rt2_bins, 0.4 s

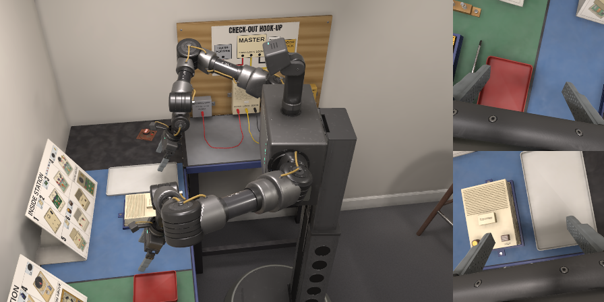R 533 -172 184, 45 7 -89, 15 -99 0, 110. L 547 283 154, 47 6 -88, 13 -99 0, 110. Base. Camera 276 1252 1382, -1 -78 -63, -100 1 0

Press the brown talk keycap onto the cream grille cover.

1 128 128 128 128 128 128 0 128 128 128 128 128 128 0 128 128 128
